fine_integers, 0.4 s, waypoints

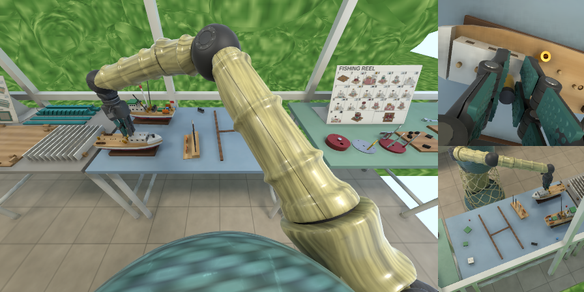R 753 332 958, 0 0 -100, 17 99 0, 15. Base. Camera 131 -13 1408, 70 -12 -71, -16 -99 0
75283,33175,95831,2637,31295,45,1472,0,0,0

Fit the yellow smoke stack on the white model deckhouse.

75308,33081,94666,2640,31302,-89,0,-3,1,-2
